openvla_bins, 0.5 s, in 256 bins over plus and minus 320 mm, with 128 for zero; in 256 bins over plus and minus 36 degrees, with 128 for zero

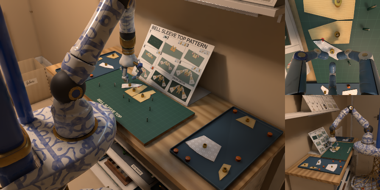R -67 -77 1273, 1 84 55, -99 9 -13, 24, tips 0 -20 132, 17 10 131, -17 10 131. Base. Camera 693, 0 -83 -55

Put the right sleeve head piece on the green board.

128 125 126 128 128 128 48 128 128 128 127 127 128 129 128 128 128 128 128
